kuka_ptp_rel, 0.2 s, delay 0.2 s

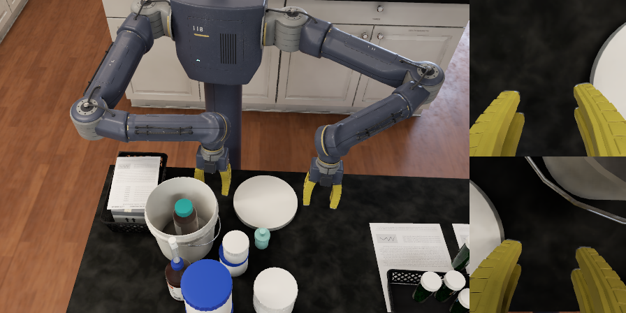R joints 83 12 -91 109 -143 111 -118, 501 51 48, 17 0 -99, 0 -100 0, 61. L joints 86 69 -94 122 -131 93 -154, 502 385 49, 17 0 -99, 0 -100 0, 60. Camera 1308 242 1188, -64 -10 -77, -15 99 0

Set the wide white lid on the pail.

R: PTP_REL {A1 -0.86, A2 -0.97, A3 -0.77, A4 -0.97, A5 -0.65, A6 -0.83, A7 0.66}
R: GRIP(60.2)
L: PTP_REL {A1 -1.39, A2 -0.83, A3 -0.32, A4 -0.01, A5 -1.08, A6 -1.11, A7 1.64}
L: GRIP(59.9)
